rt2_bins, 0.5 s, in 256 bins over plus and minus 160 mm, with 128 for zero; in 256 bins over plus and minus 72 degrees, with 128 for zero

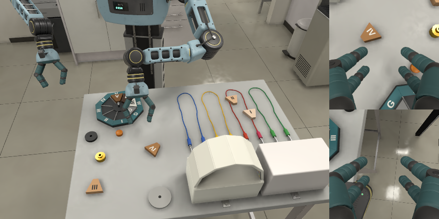R 441 -268 110, 53 21 -83, 36 -93 0, 52, tips 19 -34 131, 19 34 131, -19 34 131, -19 -34 131. L 572 114 85, 58 15 -80, 25 -97 0, 52, tips 19 34 131, 19 -34 131, -19 -34 131, -19 34 131. Base. Camera 1199 296 786, -69 -10 -71, -13 99 -1

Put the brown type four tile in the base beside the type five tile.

0 128 128 128 128 128 128 137 128 128 128 128 128 128 128 128 128 128 128 128 160 157 127 128 127 164 137 128 128 128 128 128 128 128 128 128 128 128 128 128 128 128
